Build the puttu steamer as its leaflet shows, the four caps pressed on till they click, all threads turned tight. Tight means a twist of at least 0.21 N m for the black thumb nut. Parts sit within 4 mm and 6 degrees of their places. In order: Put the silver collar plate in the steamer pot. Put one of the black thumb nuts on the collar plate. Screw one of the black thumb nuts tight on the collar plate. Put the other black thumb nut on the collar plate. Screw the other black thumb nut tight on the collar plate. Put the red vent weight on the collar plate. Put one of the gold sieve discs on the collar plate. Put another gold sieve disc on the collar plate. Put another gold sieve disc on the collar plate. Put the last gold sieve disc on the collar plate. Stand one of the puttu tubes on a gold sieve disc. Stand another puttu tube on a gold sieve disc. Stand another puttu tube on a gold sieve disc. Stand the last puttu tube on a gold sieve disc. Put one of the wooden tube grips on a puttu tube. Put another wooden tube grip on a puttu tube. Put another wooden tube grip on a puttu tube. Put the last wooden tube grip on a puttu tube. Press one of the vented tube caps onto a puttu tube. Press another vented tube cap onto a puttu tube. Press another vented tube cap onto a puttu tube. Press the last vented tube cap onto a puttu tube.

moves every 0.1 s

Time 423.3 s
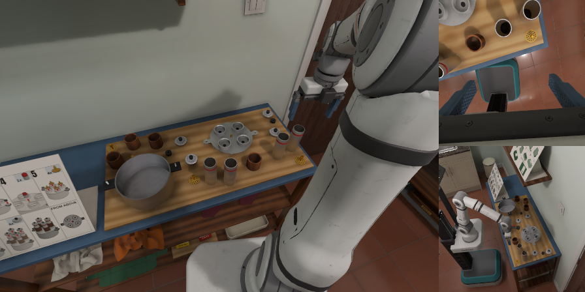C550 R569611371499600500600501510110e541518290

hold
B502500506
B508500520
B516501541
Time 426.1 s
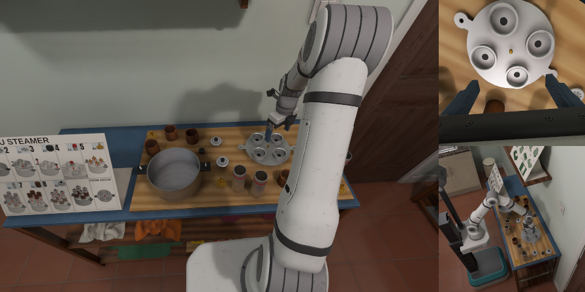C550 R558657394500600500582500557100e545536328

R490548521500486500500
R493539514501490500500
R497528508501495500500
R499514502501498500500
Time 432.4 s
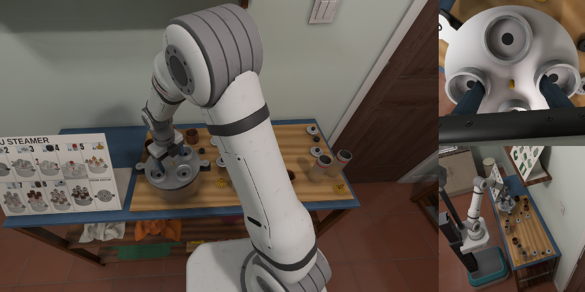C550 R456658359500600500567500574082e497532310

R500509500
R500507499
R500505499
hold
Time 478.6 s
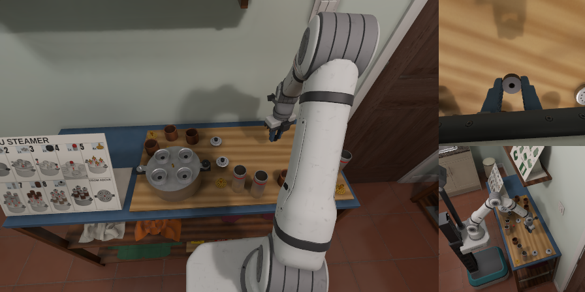C550 R554664395501600501590499544026e544539332

R445490485499487501500
R445490484499487500500
R444490484500487500500
R444490484500487500500
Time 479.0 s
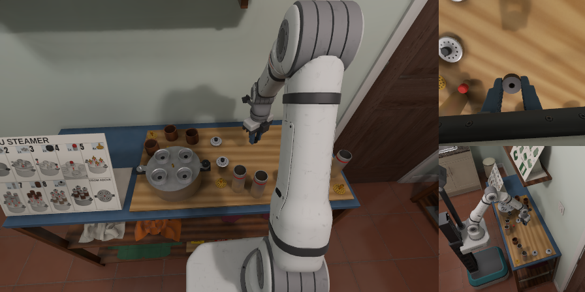C550 R532660389501600500580499559026e533534326

R444490485500487501500
R444491484499487501500
R444490484500487501500
R444490484500487500500
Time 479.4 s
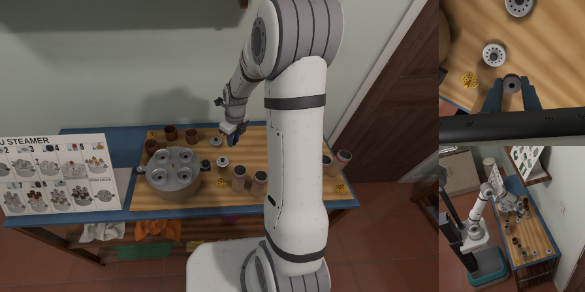C550 R509656382501600500568499573026e522530320

R445490484500487500500
R445491484500488500500
R444491485500488501500
R444490485499488501500
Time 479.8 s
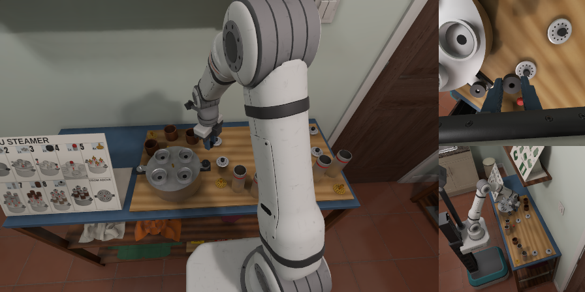C550 R487652376501600501554499584026e513529315

R444490485499488501500
R444491484500488500500
R444491484500488500500
R444491484500488500500
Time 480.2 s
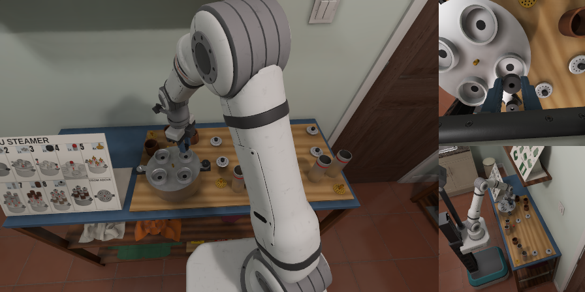C550 R465648369501600500539499592026e504530311

R445490484500489501500
R445490484500489501500
R444491484500489501500
R444494485500490500500
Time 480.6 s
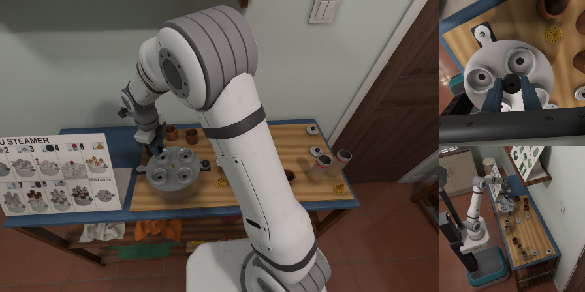C550 R442645363501600501524499597026e494532309

R447501485500491500500
R453509486500492500500
R469518491500494501500
R486521496
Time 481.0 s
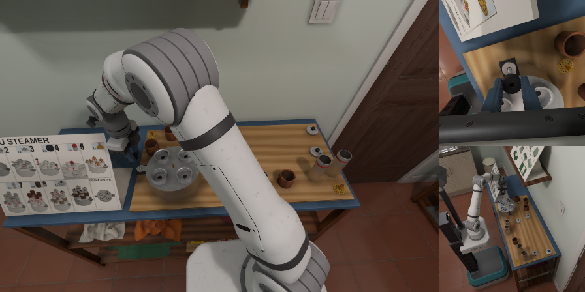C550 R424648358501600501513499599026e483538309

R498515499499499501500
hold
hold
hold
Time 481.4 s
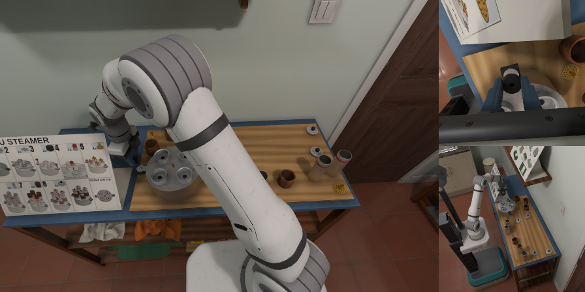C550 R423652357500600500512500599026e482540310

hold
R505507499
R509513497
R508514498
R503510499
